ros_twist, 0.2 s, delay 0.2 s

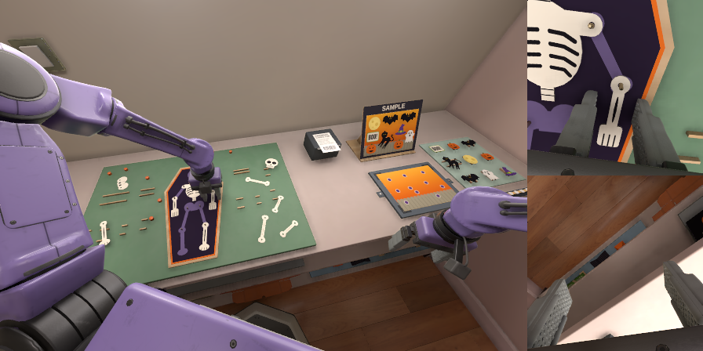R 399 -304 898, 0 0 -100, 0 100 0, 94. L 443 307 829, -1 0 -100, 42 -91 -1, 37. Base. Head 16 50. Camera 123 22 1409, 61 18 -77, 28 -96 0

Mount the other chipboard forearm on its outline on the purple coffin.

right_twist: {linear: {x: 0.000, y: 0.000, z: 0.000}, angular: {x: 0.00, y: 0.00, z: 0.00}}
right_gripper: {position: 0.094}
left_twist: {linear: {x: -0.004, y: 0.079, z: 0.091}, angular: {x: 0.00, y: 0.00, z: 0.48}}
left_gripper: {position: 0.038}
cmd_vel: {linear: {x: 0.000, y: 0.000}, angular: {z: 0.00}}
head: {pan: 0.00, tilt: 0.00}
